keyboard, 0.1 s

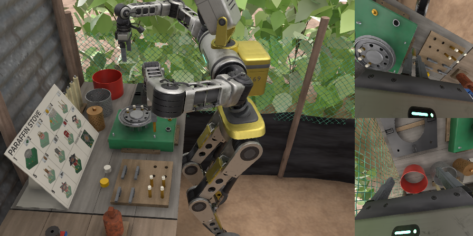R -245 711 1458, 0 100 0, -7 0 -100, 110. L -88 767 1013, 0 100 -1, 12 -1 -99, 10. Base. Camera 947, 0 60 80, 100 0 0

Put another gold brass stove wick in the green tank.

L> a7 r2 w22 x3
